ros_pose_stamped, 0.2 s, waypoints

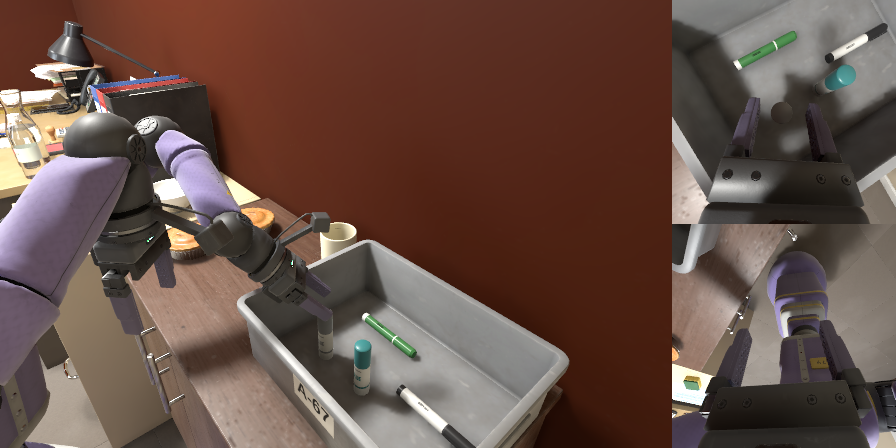R 324 53 243, 0 0 -100, 0 -100 0, 68. L 499 205 125, 70 11 -71, 16 -99 0, 45. Camera 571 -279 542, -9 86 -50, 99 10 -1
right_pose: {position: {x: 0.3238, y: 0.0526, z: 0.2430}, orientation: {x: 1.000, y: 0.000, z: -0.002, w: 0.001}}
right_gripper: {position: 0.0680}
left_pose: {position: {x: 0.4985, y: 0.2052, z: 0.1247}, orientation: {x: -0.921, y: -0.074, z: -0.381, w: 0.030}}
left_gripper: {position: 0.0454}

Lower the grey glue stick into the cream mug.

left_pose: {position: {x: 0.4988, y: 0.2053, z: 0.1068}, orientation: {x: -0.921, y: -0.074, z: -0.381, w: 0.030}}
left_gripper: {position: 0.0334}
